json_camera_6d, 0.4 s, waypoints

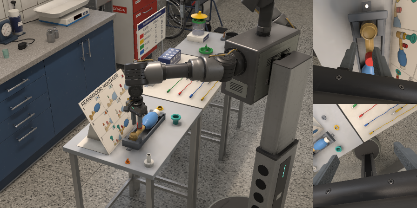R 187 -510 2287, 0 86 51, 72 -36 60, 110. L -99 101 2070, 0 86 52, -72 -36 60, 32. Camera 1265, 0 -86 -51
{"right": {"position": [0.187, -0.510, 2.287], "rotation": [-0.699, -0.365, 0.615, 0.715, -0.359, 0.600], "gripper": 0.110}, "left": {"position": [-0.099, 0.101, 2.070], "rotation": [-0.696, 0.370, -0.615, -0.718, -0.359, 0.597], "gripper": 0.032}}

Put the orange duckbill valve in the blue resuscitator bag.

{"right": {"position": [0.186, -0.510, 2.288], "rotation": [-0.693, -0.368, 0.620, 0.721, -0.357, 0.594], "gripper": 0.110}, "left": {"position": [-0.121, 0.176, 2.013], "rotation": [0.078, 0.514, -0.854, -0.997, 0.040, -0.068], "gripper": 0.032}}
